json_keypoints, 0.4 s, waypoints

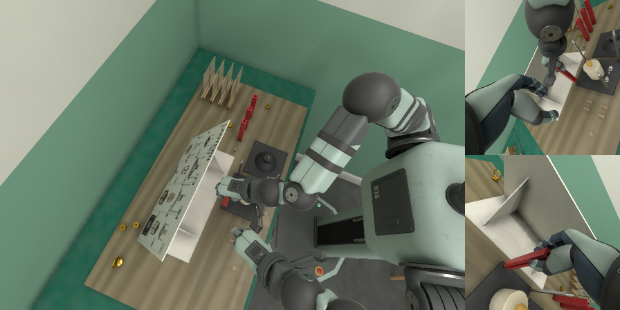R 521 9 186, 1 -3 -100, 97 -23 1, 13, tips 14 25 105, 20 51 106, 5 50 106, -8 36 47. L 455 141 290, 1 0 -100, -78 63 0, 39, tips 13 -14 104, 20 -66 105, 6 -66 105, -8 -34 55. Base. Camera 540 168 880, -2 -39 -92, -99 -14 8
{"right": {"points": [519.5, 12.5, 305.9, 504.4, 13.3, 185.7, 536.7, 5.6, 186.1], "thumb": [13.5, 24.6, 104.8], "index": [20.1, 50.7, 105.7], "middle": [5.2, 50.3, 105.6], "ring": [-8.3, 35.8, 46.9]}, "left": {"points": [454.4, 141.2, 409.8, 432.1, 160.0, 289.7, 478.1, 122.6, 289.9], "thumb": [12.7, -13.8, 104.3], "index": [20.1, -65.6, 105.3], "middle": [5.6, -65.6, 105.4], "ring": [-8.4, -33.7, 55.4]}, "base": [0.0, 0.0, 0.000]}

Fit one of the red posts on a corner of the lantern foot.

{"right": {"points": [518.7, 12.1, 269.2, 510.1, 11.3, 149.1, 529.7, 6.6, 149.4], "thumb": [14.8, 37.6, 100.7], "index": [19.0, 44.4, 103.7], "middle": [4.8, 43.7, 102.7], "ring": [-8.3, 35.9, 46.9]}, "left": {"points": [454.3, 140.9, 409.8, 431.9, 159.9, 289.8, 478.0, 122.4, 289.9], "thumb": [12.5, -14.0, 104.2], "index": [20.6, -65.6, 104.8], "middle": [5.7, -65.7, 105.4], "ring": [-8.4, -34.0, 55.2]}, "base": [0.0, 0.1, 0.000]}
